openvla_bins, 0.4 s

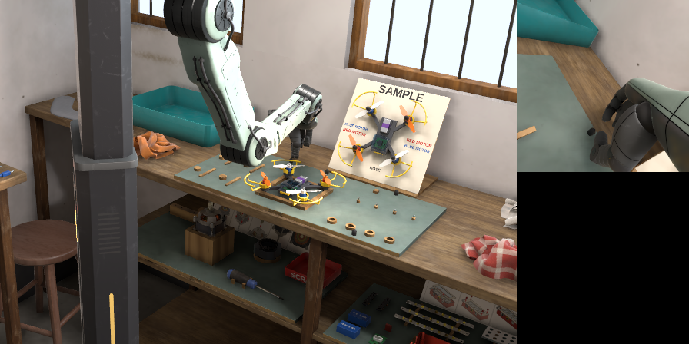R 115 -54 2165, -5 90 43, 7 -42 90, 10, tips 22 35 129, 24 77 130, 8 52 89, -14 49 80. Base. Camera 838, 6 -92 -40

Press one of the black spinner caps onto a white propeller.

123 147 135 128 128 128 23 128 128 128 128 128 128 128 128 128 128 128 128 128 128 128
